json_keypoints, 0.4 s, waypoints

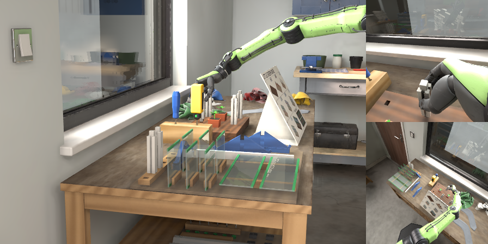R 312 -798 137, 55 18 -82, 31 -95 0, 20, tips 15 29 124, 24 63 126, 7 64 125, -10 43 56. Base. Camera 2106 332 451, -81 -55 -19, -56 83 0
{"arm": {"points": [246.5, -819.9, 235.1, 306.1, -779.2, 137.2, 318.4, -817.1, 137.0], "thumb": [14.9, 28.6, 124.2], "index": [23.6, 63.0, 125.6], "middle": [6.5, 63.9, 124.6], "ring": [-9.8, 43.0, 56.1]}, "base": [0.0, 0.0, 0.000]}

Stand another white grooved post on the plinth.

{"arm": {"points": [246.2, -820.5, 227.4, 308.1, -786.8, 129.4, 315.9, -810.6, 129.4], "thumb": [16.3, 36.7, 122.2], "index": [22.9, 57.9, 124.6], "middle": [6.3, 61.3, 123.3], "ring": [-9.8, 43.1, 56.1]}, "base": [0.1, 0.0, -0.001]}
